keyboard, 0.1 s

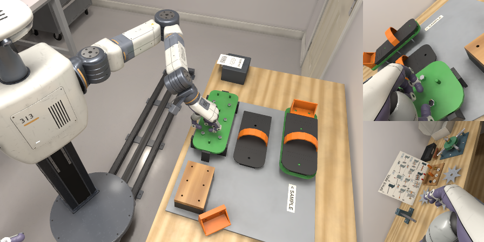R -305 552 114, 97 20 14, 7 29 -95, 96, tips 15 -12 123, 21 106 124, 4 106 125, -13 107 122, -28 104 102. L 80 789 628, 0 100 0, -95 0 31, 12, tips 17 -27 106, 18 -66 108, 7 -44 70, -10 -40 61, -21 -39 56. Base. Camera 880, -1 76 65, 100 1 0

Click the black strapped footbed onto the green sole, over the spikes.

L> d19 r2 w2 x1 ring 0 0 1 little 0 0 1
